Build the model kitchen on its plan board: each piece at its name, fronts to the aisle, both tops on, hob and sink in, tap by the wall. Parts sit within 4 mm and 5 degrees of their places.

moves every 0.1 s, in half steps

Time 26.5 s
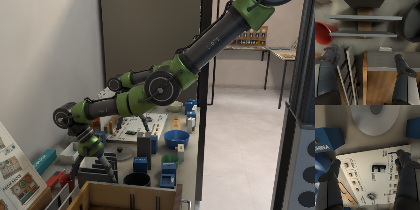C519 R469639567500600500403500523126t500425646i512574647m488574647e531552552 L444639459500600500597500477126t500575645i512426647m488426647e507553445

R504498499t500501500i500499500m500499500 L504498499t500499500i500501500m500501500
R490488499501496504500t500504501i500497501m500497501 L492486503501502504500t500496501i500503501m500503501
R470474498501490510500t500514504i500489503m500489503 L473470509503502508500t500486505i500511504m500511504
R445452489503474523500t500505502i500496501m500496501 L446446525506514519500t500494502i500505502m500505502
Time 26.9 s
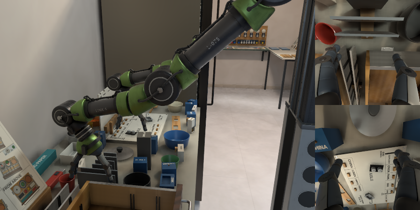C519 R466637567497600500402497520118t500433648i512568648m488568648e531552552 L442637460497600501597503477119t500568648i512431649m488431649e507553445

R427436474504454533500t500513504i500489503m500489503 L426424545508530529500t500485504i500512503m500512503
R429428456505436539500t500500499i500501500m500501500 L435418564511552536500t500502499i500499499m500499499
R447428441507420541500t500508501i500494501m500494501 L464426576511570540500t500492501i500506501m500506501
R481434429509412536500t500490496i500507497m500507497 L513444574508586535500t500510496i500493497m500493497
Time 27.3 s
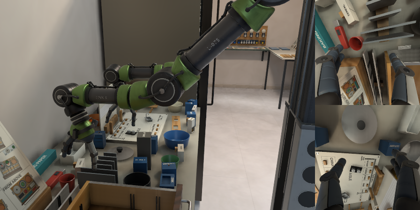C519 R455626560477597498404477485107t500439649i512563650m488563650e535557547 L431625470480598510585522451108t500562649i512436649m488436649e509554448

R516440421514408530500 L558462566502594531500t500509496i500493497m500493497
R555450418518406520500 L601474547495600524500
R593458421521404513500 L633482529488600519500
R626464432522406505500 L658482506482598512500
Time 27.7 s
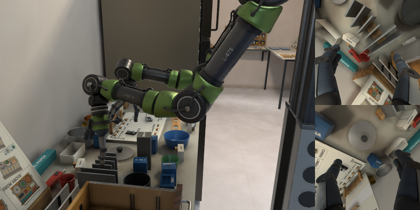C519 R463618547468595492427471438125t500429646i512570647m488570647e551568539 L446621478476595520544529415125t500572645i512429647m488429647e528567448

R651468443525412497500 L671478486477594507500
R667470459525420491500 L676468464475588503500
R675468472526428487500 L676460448472582500500
R675464486526434485500 L668452435470574498500
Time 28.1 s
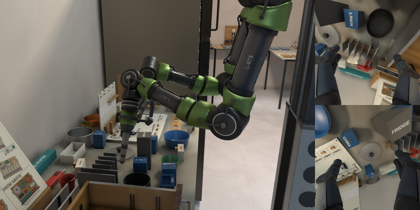C519 R488613541475597493461483410125t500428646i512570647m488570647e576577536 L474616473482597517498517401126t500572645i512429646m488429646e554577440

R674458498524440483500 L661444426468568498500
R658456506522448483500 L639442425472558498500
R638458512520458482500 L616446432474546497500
R605464512516468486500 L584456444480532497500
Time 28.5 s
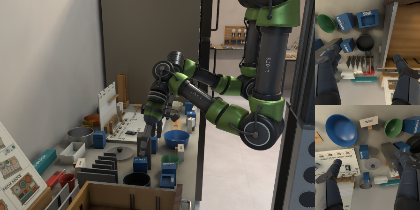C519 R513607542485599499487497401125t500428646i512570647m488570647e598579538 L495607462487599507468502405126t500572645i512429646m488429646e573579428

R573474510511478489500 L556470461486522496500
R543482508 L533482476
R522490503504494497500
R510496501 L507496495498502500500
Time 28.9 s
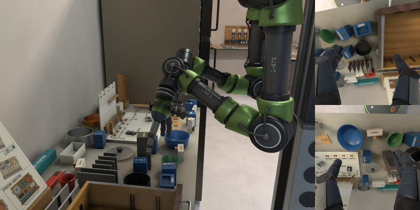C519 R520604543488599502494502400125t500428646i512570647m488570647e605579539 L501604458489599503461499408126t500572645i512429646m488429646e579579424

hold
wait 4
R504498499 L504498501
hold
hold
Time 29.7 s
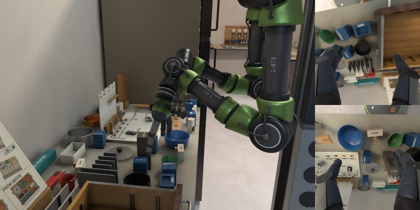C519 R521604543489599503494502400125t500428646i512570647m488570647e605579539 L501604458488599503461498408126t500572645i512429646m488429646e579579424

hold
hold
B500498500
B500492501
B501483502
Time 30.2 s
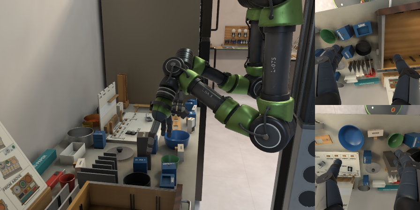C519 R521604544489599503495502400125t500428646i512570647m488570647e606579541 L501604459488599503461499408126t500572645i512429646m488429646e579579425

B501473502
B502465503
B502458503
B502452504
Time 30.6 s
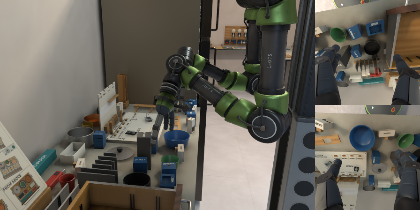C519 R523604560489599503495502400125t500428646i512570647m488570647e608579554 L504604475488599503462498408126t500572645i512429646m488429646e582579439

B502446505
B503442505
B503438505
B503435506
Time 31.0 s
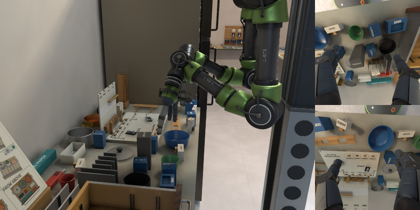C519 R527604584488599503497502400125t500428646i512570647m488570647e611579579 L509604498488599503463498407126t500572645i512429646m488429646e587579463

B503433506
L504498502 B504433506
B503434505
B503436505
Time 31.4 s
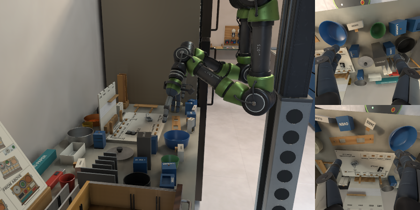C519 R530604612488599502499502400125t500428646i512570647m488570647e614579608 L514604526488599502465498406126t500572645i512429646m488429646e593579491

B503439505
B503443506
B502448505
B502454504
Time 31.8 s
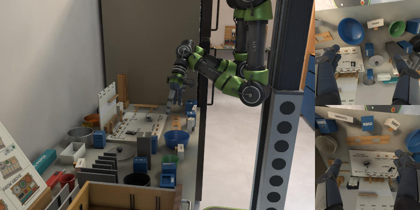C519 R532604634488599502500502400125t500428646i512570647m488570647e617579633 L518604548488599502467498406126t500572645i512429646m488429646e597579516

B502461503
B502468503
B501476502
B501485501
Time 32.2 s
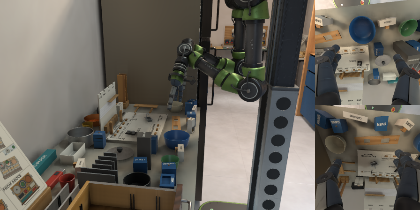C519 R533604647488599502501502400125t500428646i512570647m488570647e618579647 L519604560488599502467498406126t500572645i512429646m488429646e599579530

B500494500
hold
hold
hold
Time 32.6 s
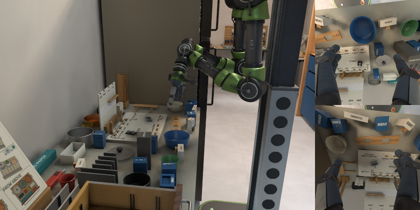C519 R533604646488599502501502400125t500428646i512570647m488570647e618579648 L519604560488599502467498406126t500572645i512429646m488429646e600579531

hold
hold
hold
B507500500
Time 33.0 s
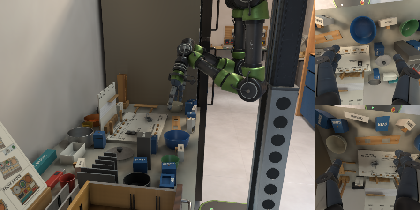C519 R533604647488599502501502400125t500428646i512570647m488570647e618579648 L519604561488599502467498406126t500572645i512429646m488429646e599579531

B520500500
B534499500
B543498501
B546498501
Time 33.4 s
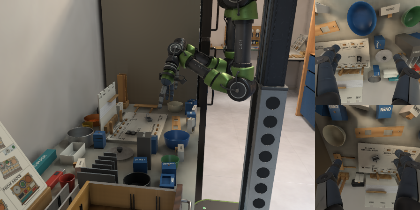C519 R519604649488599502501502400125t500428646i512570647m488570647e606579651 L505604563488599502467498405126t500572645i512429646m488429646e587579534

B542499500
B532499500
B517499500
hold
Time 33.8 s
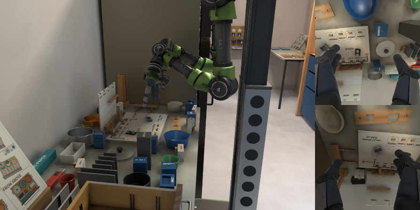C519 R505604652489599502501502400125t500428646i512570647m488570647e592579654 L491604566489599502467498405126t500572645i512429646m488429646e574579536

hold
hold
hold
hold
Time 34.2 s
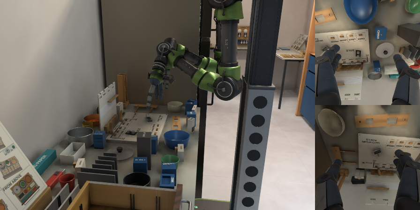C519 R509604651488599502501502400125t500428646i512570647m488570647e593579654 L495604565488599502467498406126t500572645i512429646m488429646e574579536

hold
hold
hold
hold
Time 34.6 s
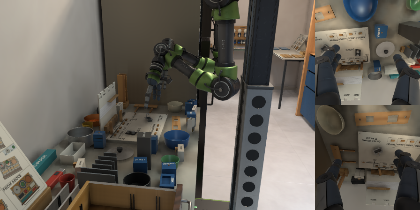C519 R507604652489599502501502400125t500428646i512570647m488570647e592579654 L493604565488599502467498406126t500572645i512429646m488429646e573579537

hold
hold
hold
R502502502t500501500i500499500m500499500
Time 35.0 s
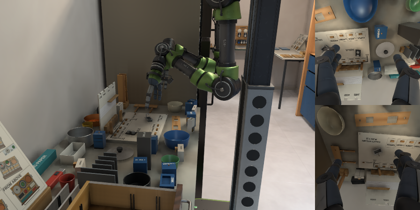C519 R508604652488599502501502400125t500428646i512570647m488570647e592579654 L494604565488599502467498406126t500572645i512429646m488429646e574579537

R521512511500502498500t500509500i500491500m500491500
R542522522t500512500i500488500m500488500
R555528529499502496500t500511500i500489500m500489500
R558530532499502496500t500511500i500489500m500489500
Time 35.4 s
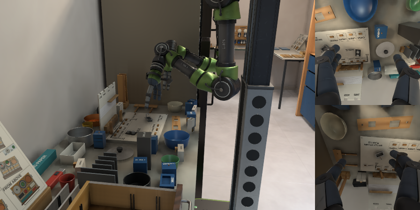C519 R513607655490599502500502400101t500440646i512558647m488558647e598578655 L493604565488599502467498406126t500572645i512429646m488429646e574579537

R555530529499502496500t500511500i500489500m500489500
R553530529499504496500t500511500i500489500m500489500
R551530529t500511500i500489500m500489500
R551530529501504496500t500511500i500489500m500489500
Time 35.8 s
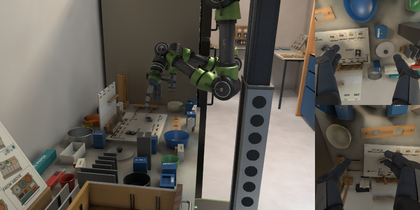C519 R521612660492600501499501400075t500454646i512545647m488545647e607576655 L494604565488599502467498406126t500572645i512429646m488429646e574579537

R551530529501502496500t500511500i500488500m500488500
R553530529501502496500t500502500i500499500m500499500
R555530529499502496500t500508499i500493499m500493499
R554530531499504496500t500503500i500497500m500497500
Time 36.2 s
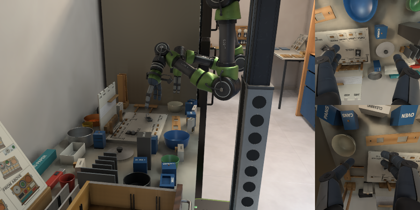C519 R529617664494600501497501400058t500462646i512537647m488537647e616573655 L494604565488599502467498406126t500572645i512429646m488429646e574579537

R553530529t500505500i500495500m500495500
R553530529501502496500t500510498i500493499m500493499
R553530529501502496500t500521495i500484497m500484497
R551530529501502496500t500499500i500499500m500499500
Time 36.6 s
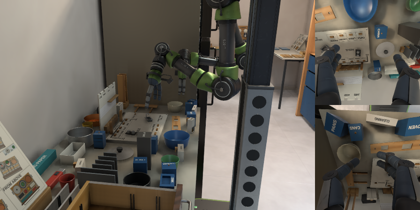C519 R537622669497600500496500400033t500477643i512526645m488526645e624570651 L494604565488599502467498406126t500572645i512429646m488429646e574579537

R549530527501504496500i500504501m500504501
R545530526
R539530523499502496500
R536528521
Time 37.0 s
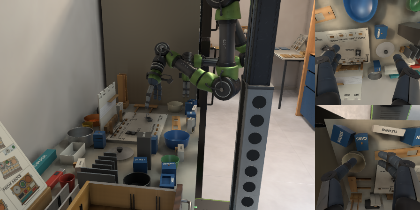C519 R544627673499600500494500400050t500466645i512533647m488533647e629567646 L494604565488599502467498406126t500572645i512429646m488429646e574579537

R532526516500502498500
R528526514500502498500
R523524511
R515520508
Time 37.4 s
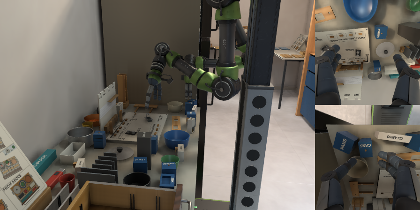C519 R548631676500600500494500400051t500465645i512533647m488533647e631566642 L494604565488599502467498406126t500572645i512429646m488429646e574579537

R509518505
R506516503
R502514502
R502510500
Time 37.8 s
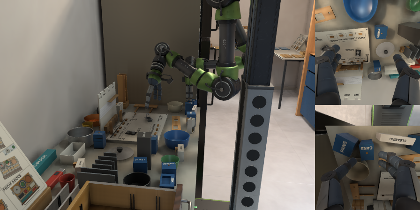C519 R549634676500600500493500400051t500465645i512533647m488533647e631565640 L494604565488599502467498406126t500572645i512429646m488429646e574579537

hold
hold
hold
hold
R500518500
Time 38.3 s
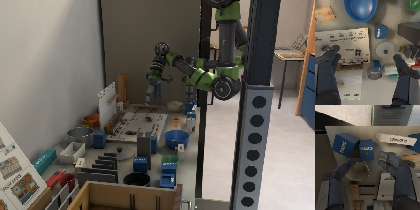C519 R549634676500600500493500400051t500465645i512533647m488533647e631565640 L494604565488599502467498406126t500572645i512429646m488429646e574579537

R500536502
R502550502
R502554502
R500548500
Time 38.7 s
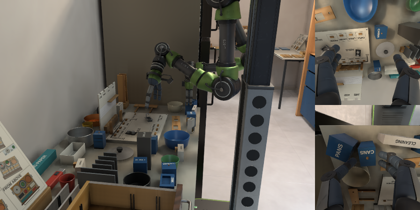C519 R549642677500600500493500400051t500465645i512533647m488533647e630566640 L494604565488599502467498406126t500572645i512429646m488429646e574579537

R500538500500500500500
R500524500
hold
hold
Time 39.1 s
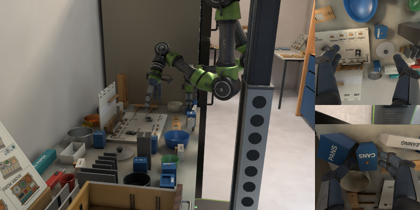C519 R549646677500600500493500400051t500465645i512533647m488533647e629567641 L494604565488599502467498406126t500572645i512429646m488429646e574579537

R502502500t500504500i500496500m500496500
Rt500505500i500495500m500495500
Rt500505500i500495500m500495500
Rt500505500i500495500m500495500
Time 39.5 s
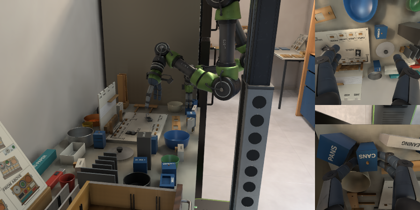C519 R549646677500600500493500400042t500470645i512529647m488529647e629567640 L494604565488599502467498406126t500572645i512429646m488429646e574579537

Rt500505500i500495500m500495500
Rt500505500i500495500m500495500
Rt500501500i500499500m500499500
Rt500508497i500494498m500494498
Rt500516494i500488496m500488496
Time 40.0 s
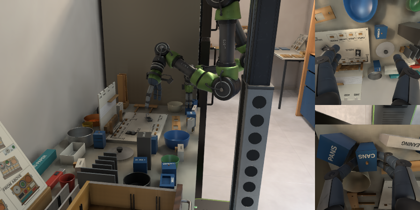C519 R549646677500600500493500400037t500473645i512526647m488526647e629567640 L494604565488599502467498406126t500572645i512429646m488429646e574579537

Rt500522492i500483495m500483495
R500498500t500520493i500483495
R500490500t500520493m500483495
R500480498
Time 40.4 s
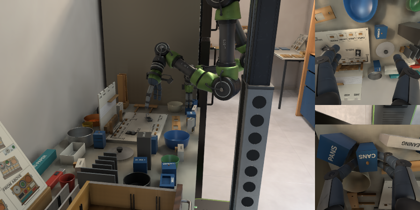C519 R549646677500600500493500400034t500475644i512526646m488526646e629567640 L494604565488599502467498406126t500572645i512429646m488429646e574579537

R502470498
R500468498
R502474500
R500484500
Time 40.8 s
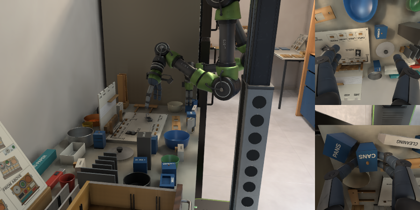C519 R549641677500600500493500400034t500475644i512526646m488526646e630566640 L494604565488599502467498406126t500572645i512429646m488429646e574579537

R500492500
hold
hold
hold
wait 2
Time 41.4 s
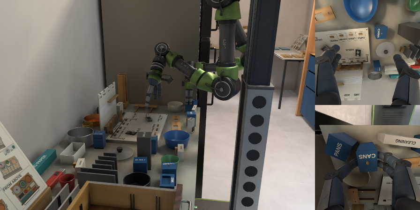C519 R549640677500600500493500400034t500475644i512526646m488526646e630566640 L494604565488599502467498406126t500572645i512429646m488429646e574579537

R502474500
R500446500
R489410494
R472390486
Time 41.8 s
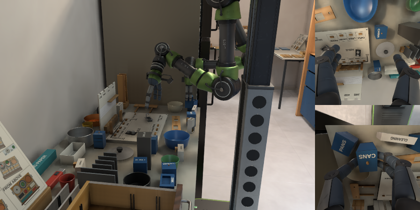C519 R548632676500600500493500400034t500475644i512526646m488526646e631566640 L494604565488599502467498406126t500572645i512429646m488429646e574579537

R435402471500502500500
R400430459
R373470449498504500500
R362498444 L500500500
